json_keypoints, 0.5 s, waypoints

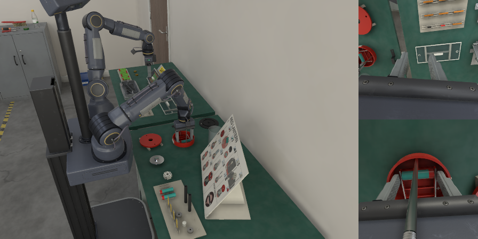R 487 21 31, 0 -5 -100, -100 1 0, 74. L 380 372 311, 0 0 -100, 20 98 0, 40. Base. Camera 59 -1211 983, 26 81 -53, 95 -31 -1
{"right": {"points": [486.9, 27.5, 150.8, 533.7, 20.8, 31.0, 439.9, 21.4, 31.0]}, "left": {"points": [380.7, 372.4, 431.3, 386.2, 401.7, 311.2, 374.2, 342.5, 311.4]}, "base": [0.0, 0.0, 0.000]}

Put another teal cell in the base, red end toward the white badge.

{"right": {"points": [492.9, 15.2, 237.5, 519.6, 7.7, 117.6, 465.8, 9.8, 117.6]}, "left": {"points": [380.9, 372.3, 431.2, 386.3, 401.7, 311.1, 374.3, 342.5, 311.3]}}
